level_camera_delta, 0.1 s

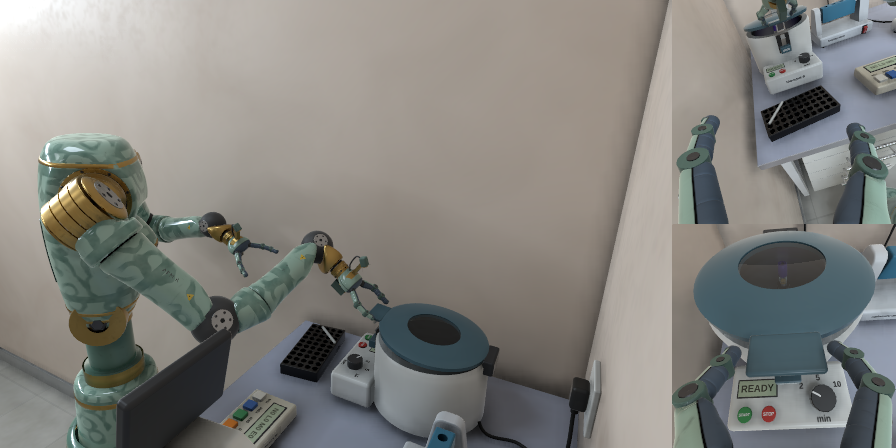R 86 448 794, 71 59 -39, -48 0 -88, 59, tips 0 -35 96, 0 35 97. L -178 440 995, 77 35 -54, -64 30 -71, 83, tips 0 50 96, 0 -49 97. Camera 628, 0 33 95, 100 -1 0

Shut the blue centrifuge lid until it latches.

R514494492501500502485t500507500i500493500 L500500500500500500500
